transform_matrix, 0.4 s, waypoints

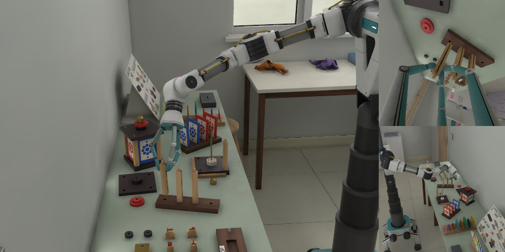R 739 76 146, 16 65 -74, -97 24 0, 12, tips 0 -25 201, 5 3 199, -6 2 199. Base. Camera 708 1389 872, -4 -92 -40, -100 5 -3
matrix: -0.176 -0.972 0.158 0.739 -0.722 0.237 0.651 0.076 -0.670 0.000 -0.743 0.146; gripper: 0.012; thumb: 0.000 -0.025 0.201; index: 0.005 0.003 0.199; middle: -0.006 0.002 0.199
base: 0.000 0.000 0.000

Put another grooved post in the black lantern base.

matrix: -0.050 -0.997 0.050 0.656 -0.740 0.071 0.668 -0.055 -0.670 -0.004 -0.742 0.160; gripper: 0.000; thumb: 0.000 -0.022 0.201; index: 0.003 0.000 0.198; middle: -0.005 0.000 0.198
